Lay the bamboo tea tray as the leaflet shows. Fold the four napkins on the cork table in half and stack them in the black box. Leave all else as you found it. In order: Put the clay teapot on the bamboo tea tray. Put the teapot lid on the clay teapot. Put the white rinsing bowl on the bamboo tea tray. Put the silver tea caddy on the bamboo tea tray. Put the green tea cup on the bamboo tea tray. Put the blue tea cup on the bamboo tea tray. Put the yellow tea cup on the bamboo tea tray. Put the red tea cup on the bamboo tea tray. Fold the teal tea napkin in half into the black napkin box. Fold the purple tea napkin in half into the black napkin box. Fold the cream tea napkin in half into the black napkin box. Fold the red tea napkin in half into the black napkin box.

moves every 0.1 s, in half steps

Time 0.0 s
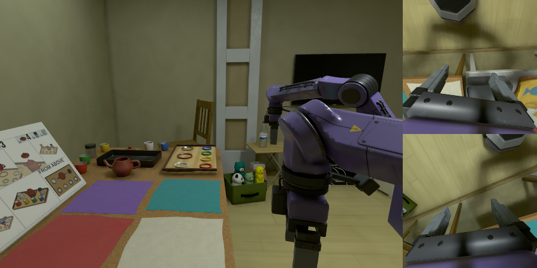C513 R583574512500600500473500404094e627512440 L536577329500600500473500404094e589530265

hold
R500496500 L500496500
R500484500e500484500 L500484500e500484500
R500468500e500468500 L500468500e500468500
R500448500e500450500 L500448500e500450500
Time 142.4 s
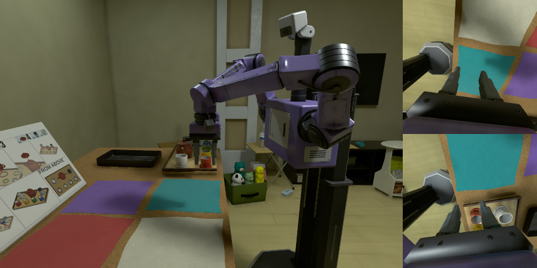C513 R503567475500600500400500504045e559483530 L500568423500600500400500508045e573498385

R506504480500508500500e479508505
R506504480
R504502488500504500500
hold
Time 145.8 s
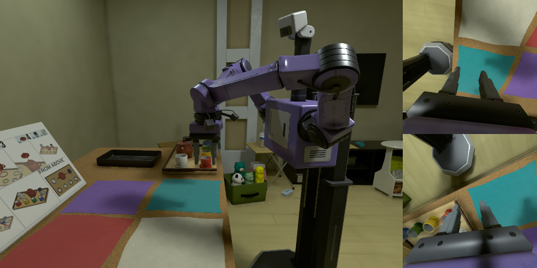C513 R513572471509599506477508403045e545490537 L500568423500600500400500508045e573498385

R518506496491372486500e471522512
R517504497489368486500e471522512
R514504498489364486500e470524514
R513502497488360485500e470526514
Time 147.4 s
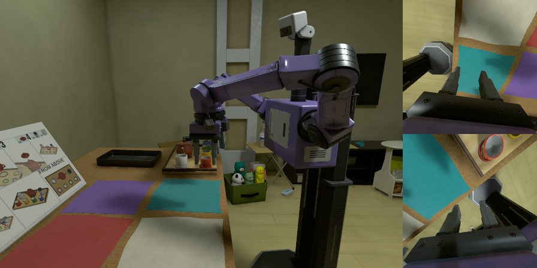C513 R515572469509599508542489590045e529507546 L500568423500600500400500508045e573498385

R485492503486376497500e480528517
R483492503486380497500e481530515
R482492504487384498500e483528516
R480494503489390499500e486528515
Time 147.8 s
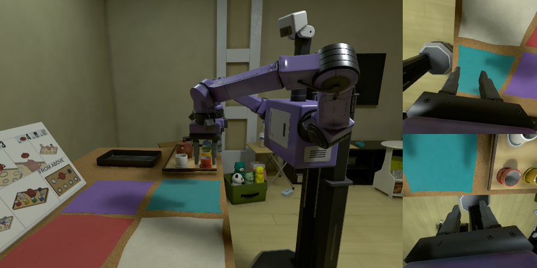C513 R513570470507600506479496598045e526511549 L500568423500600500400500508045e573498385

R479494505491396500500e486526513
R480494503491402500500e487526512
R479494505493408501500e488526514
R481494506493414501500e489524512
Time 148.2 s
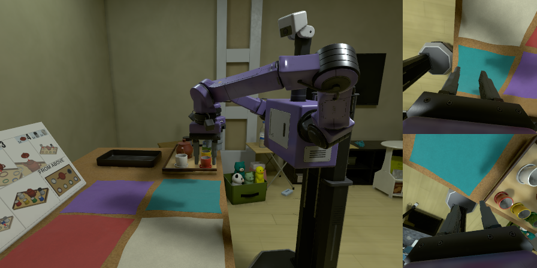C513 R510570470505600504432500573045e524515550 L500568423500600500400500508045e573498385

R481494506492420503500e490522515
R483494507494428504500e492518512
R484494505494436504500e493516510
R486496506496442503500
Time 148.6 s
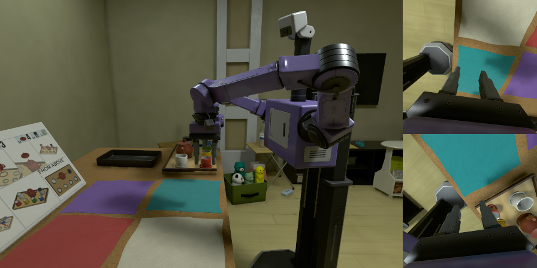C513 R507569471502600501409501541045e523518553 L500568423500600500400500508045e573498385

R487496504496450503500
R488498505499456502500
R491498504499464502500
R492498503499472502500
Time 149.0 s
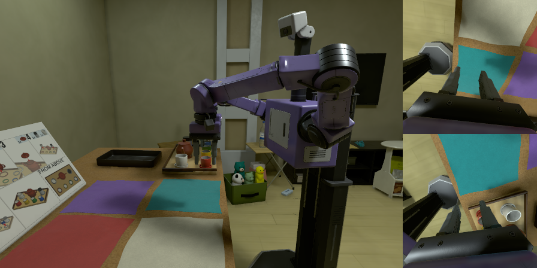C513 R505568472501600500401501517045e522520553 L500568423500600500400500508045e573498385

R495498502499480502500
hold
hold
R499500502
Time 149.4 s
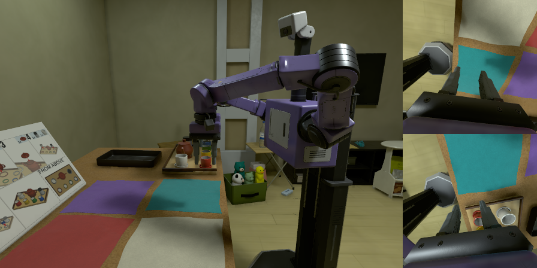C513 R504568472500600500400500508045e522521554 L500568423500600500400500508045e573498385

hold
hold
R500500500 B502500500
B512500500
B528500500
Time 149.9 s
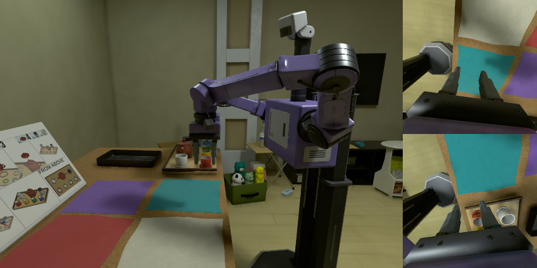C513 R503568472500600500400500508045e520521554 L499568423500600500400500508045e572498384

B541500500
B544500500
B536500500
B520500500
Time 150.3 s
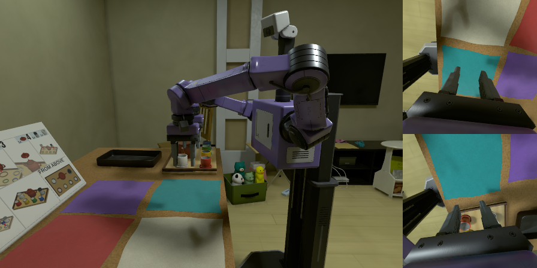C513 R485569470501600500400501508045e504521552 L481569421501600500400501508045e556498383

hold
hold
hold
hold
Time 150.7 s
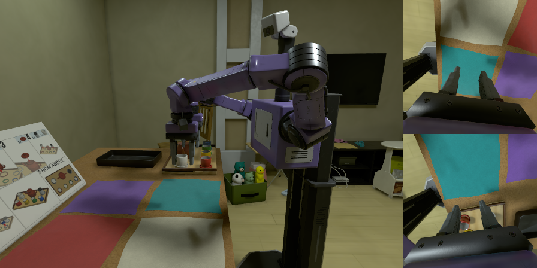C513 R487567470499600500400499508045e503521552 L483567421499600500400499508045e555498383

hold
hold
hold
hold
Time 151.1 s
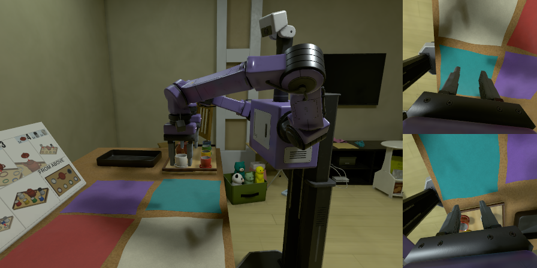C513 R485568470500600500400500508045e503521552 L481568421500600500400500508045e555498383

hold
hold
R498512499 L498512499
R502524501 L502524501
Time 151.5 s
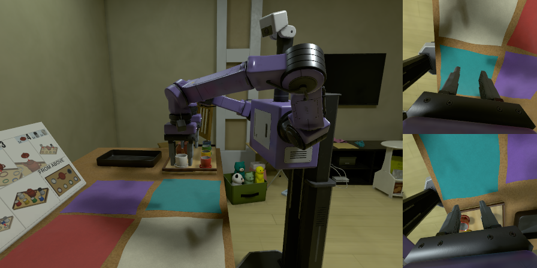C513 R485568470500600500400500508045e503522552 L481568421500600500400500508045e555498383

R504546502 L502544501
R504564502 L502564501
R501578503 L501578498
R502586501 L503586499
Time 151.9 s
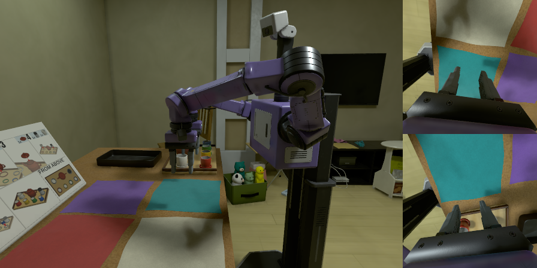C513 R486576471500600500400500508045e501526553 L481576421500600500400500508045e553500382

R502588501e488554505 L503588499
R504590502e489556503 L503590499e473532491
R504590502e491558504 L503592499500502500500e472534493
R504590502 L502590501e471534494
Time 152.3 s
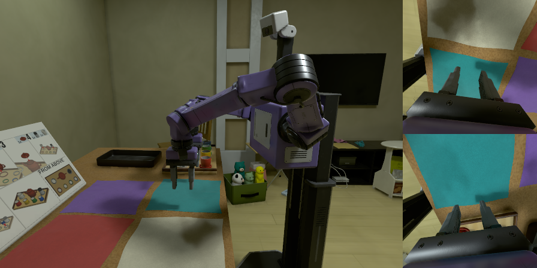C513 R486590471500600500400500508045e500534553 L482590421500600500400500508045e549504381

R502586501 L502586501e472530497
R504580500 L504578502e473528500
R504564502 L504562502
R503546499 L502546501
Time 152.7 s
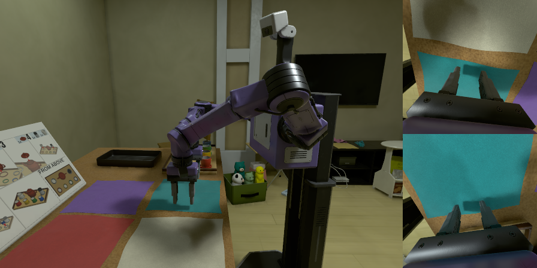C513 R486603471500600500400500508045e499541553 L482603421500600500400500509045e544508381

R500530500 L500530500
R500520500 L500522500
R500516500 L500516500
R502514501 L500512500
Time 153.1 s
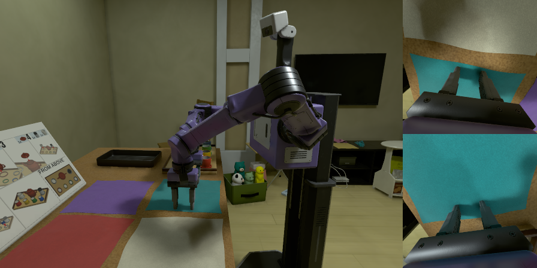C513 R486607471500600500400500508045e499543553 L482607421500600500400500509045e543510381

R502510501500502500497 L500512500
hold
hold
hold
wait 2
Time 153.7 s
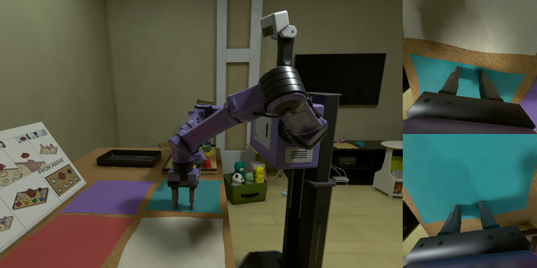C513 R487607471500600500400500509042e499543553 L482607421500600500400500509045e543510381

R497508501500500500503 L500508500
R497506501500500500497 L500506500501500498494
hold
hold
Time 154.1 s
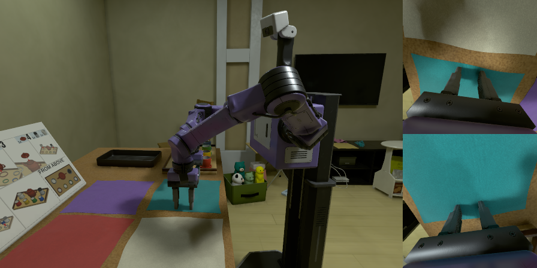C513 R487607471500600500400500509040e499543553 L482607421500600500400500509039e543510381

hold
R497504501500500500494 L500506500500500500495
hold
R497504501500500500495 L500506500500500500494
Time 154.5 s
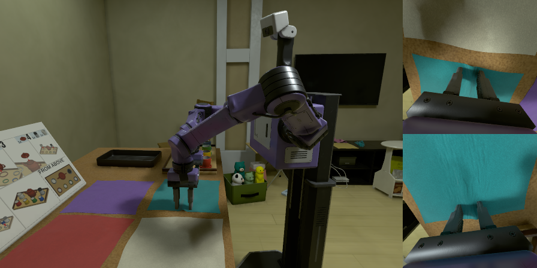C513 R487607471500600500400500509034e499543553 L482607421500600500400500509035e543510381

hold
R498504499500500500494 L500506500501500498495
hold
R498504499500500500495 L500506500501500498494
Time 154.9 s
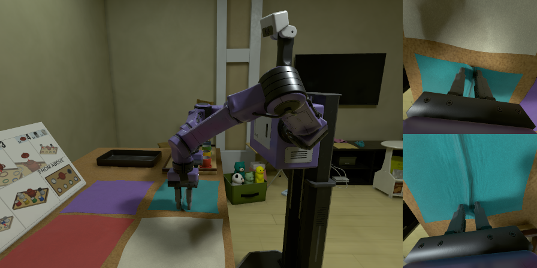C513 R487607471500600500400500509024e499543553 L482607421500600500400500509025e543510381

hold
R498504499500500500495 L501506498500500500495
hold
R500504500500500500497
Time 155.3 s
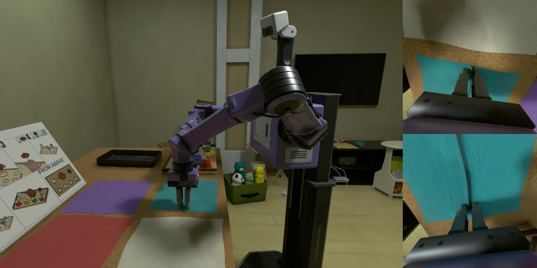C513 R487607471500600500400500509015e499543553 L482607421500600500400500509014e543510381

hold
R499504502500500500496 L500506500501498498494
hold
R497504501500500500495 L498506499501500498495
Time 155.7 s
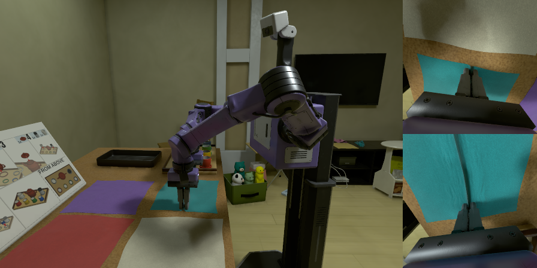C513 R487607471500600500400500509007e499543553 L482607421500600500400500509007e543510381

hold
hold
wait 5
R500498500 L501498498
R500490500 L501490498
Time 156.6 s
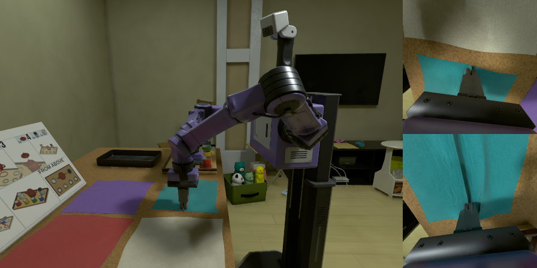C513 R487607471500600500400500508002e499543553 L482607421500600500400500509002e543510381

R500476500 L501476498
R500460500 L500460500
R500446500e502476505 L500446500
R499440502 L502440501
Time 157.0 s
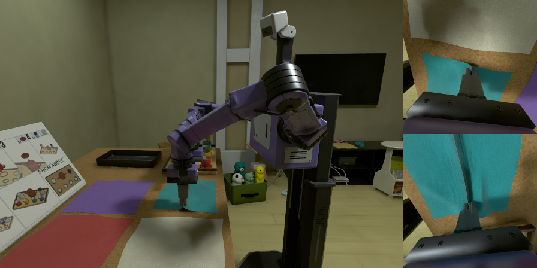C513 R486602471500600500400500509002e499540554 L482602421501600500400501509002e545508381

R499436502 L500436500
R499434502 L500434500
R500432500 L500434500e522482496
R502432501 L500432500
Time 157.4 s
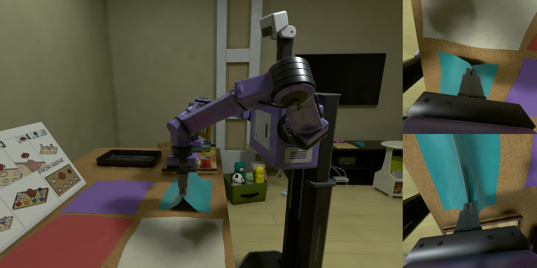C513 R486592471500600500400500509002e500535554 L482592421501600500400501509002e548504381

R502434501 L500434500
R500434500 L498434499
R500434500e507468499 L500434500
R500432500 L500432500
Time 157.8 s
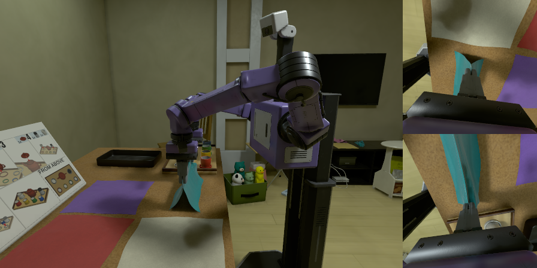C513 R486582471500600500400500508002e501528554 L482582421501600500400500509002e551502381

R499432502 L500432500
R502434501 L500434500
R502438501 L500438500
R500446500 L500446500
